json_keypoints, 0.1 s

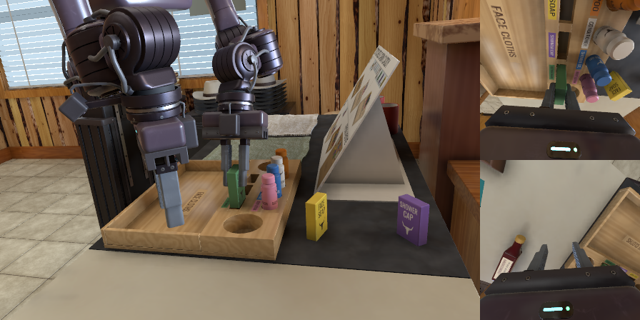R 404 -364 132, 0 0 -100, -77 64 0, 49. L 375 -163 87, 9 -33 -94, 96 26 0, 17. Base. Camera 725 -691 341, -51 80 -33, 86 51 -9
{"right": {"points": [404.2, -364.5, 252.1, 430.5, -386.3, 132.0, 377.2, -342.0, 132.3]}, "left": {"points": [363.9, -123.1, 199.3, 392.8, -158.3, 86.7, 356.7, -168.2, 86.8]}, "base": [0.0, 0.0, 0.000]}

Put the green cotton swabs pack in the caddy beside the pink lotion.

{"right": {"points": [404.3, -364.5, 252.0, 430.6, -386.4, 131.9, 377.3, -342.1, 132.1]}, "left": {"points": [363.5, -123.2, 195.1, 391.2, -158.7, 82.5, 357.6, -167.9, 82.5]}}
